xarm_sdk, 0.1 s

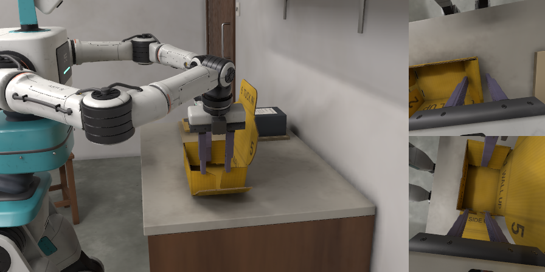R 509 -188 918, 1 25 -97, 100 -1 1, 50. L 514 25 877, 0 -1 -100, 1 100 -1, 52. Base. Camera 342 -1226 1337, 13 94 -31, 99 -14 -2
right.set_servo_cartesian([508.6, -187.7, 917.9, 179.6, -14.3, 89.6])
right.set_gripper_position(332)
left.set_servo_cartesian([514.4, 25.1, 877.3, -179.4, -0.1, 179.6])
left.set_gripper_position(347)
base.move(0.0, 0.0, 0.0)

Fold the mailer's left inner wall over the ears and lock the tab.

right.set_servo_cartesian([507.8, -188.0, 912.2, 179.8, -13.9, 89.7])
right.set_gripper_position(335)
left.set_servo_cartesian([514.7, 32.8, 868.3, -181.9, -0.1, 179.6])
left.set_gripper_position(344)
base.move(-0.2, 0.1, 0.0)
